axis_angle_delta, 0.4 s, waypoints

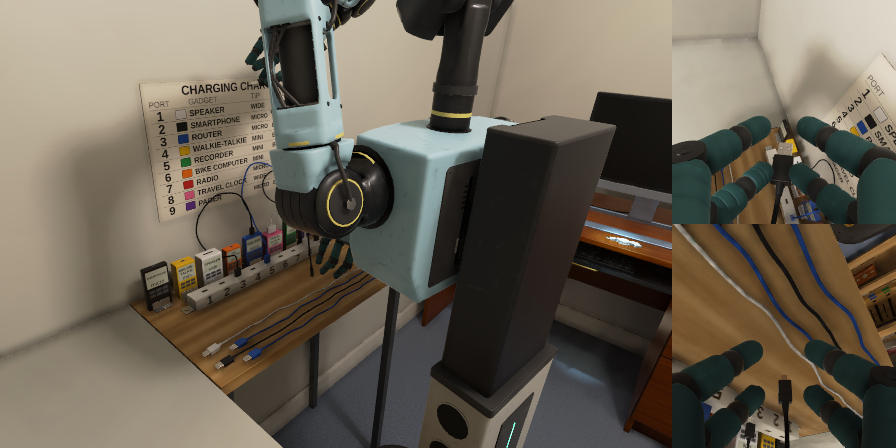R 325 -1 72, 19 37 -91, -89 45 0, 27, tips 19 -22 131, 19 22 131, -19 22 131, -19 -22 131. L 370 140 513, 27 73 -62, 96 -19 20, 17, tips 18 16 131, 19 -17 131, -19 -15 130, -19 12 129. Base. Camera -322 557 579, 68 -60 -42, -65 -76 5

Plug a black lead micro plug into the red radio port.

right position: 0.0 0.0 0.0; gripper: 2.7; index: 0.0 0.0 0.0; middle: 0.0 0.0 0.0; ring: 0.0 0.0 0.0
left position: 0.0 0.0 0.0; rotation: 0.22 0.31 0.92 0.4; gripper: 1.6; thumb: 0.0 0.0 0.0; index: 0.0 0.0 0.0; middle: 0.0 1.6 -0.7; ring: 0.0 -1.4 -0.6
base: 0.0 0.0 0.0
